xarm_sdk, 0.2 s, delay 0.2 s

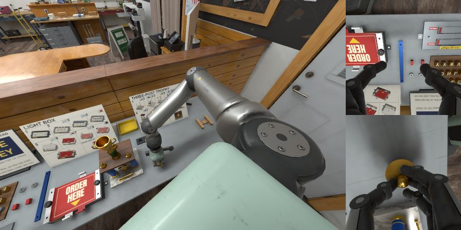R 371 -145 66, -7 3 -100, -91 40 8, 13, tips 0 -17 144, 23 4 145, 0 14 147, -23 5 145. L 513 500 262, -1 0 -100, 33 94 0, 55, tips 0 37 144, 23 -102 129, 0 -36 147, -23 -103 129. Base. Camera 117 -48 784, 51 -42 -75, -63 -77 0
right.set_servo_cartesian([371.1, -144.8, 66.0, 175.6, 0.1, -113.7])
right.set_gripper_position(89)
right.move_thumb(0.0, -17.3, 144.2)
right.move_index(23.0, 4.2, 145.3)
right.move_middle(0.0, 13.7, 146.7)
right.move_ring(-23.0, 4.6, 145.2)
left.set_servo_cartesian([513.3, 499.8, 261.6, -179.8, -0.2, 160.5])
left.set_gripper_position(373)
left.move_thumb(0.0, 37.3, 144.5)
left.move_index(23.0, -102.1, 129.3)
left.move_middle(0.0, -35.8, 146.7)
left.move_ring(-23.0, -103.0, 128.6)
base.move(0.0, 0.0, 0.0)

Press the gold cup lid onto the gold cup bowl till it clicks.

right.set_servo_cartesian([375.9, -135.3, 179.7, 175.6, 0.0, -113.7])
right.set_gripper_position(0)
right.move_thumb(0.0, -9.1, 141.1)
right.move_index(23.0, 1.9, 144.3)
right.move_middle(0.0, 4.7, 143.8)
right.move_ring(-23.0, 2.1, 144.2)
left.set_servo_cartesian([513.0, 499.7, 261.7, -179.8, -0.2, 160.5])
left.set_gripper_position(376)
left.move_thumb(0.0, 37.7, 144.5)
left.move_index(23.0, -101.4, 129.8)
left.move_middle(0.0, -36.3, 146.7)
left.move_ring(-23.0, -102.4, 128.9)
base.move(0.1, 0.0, 0.0)
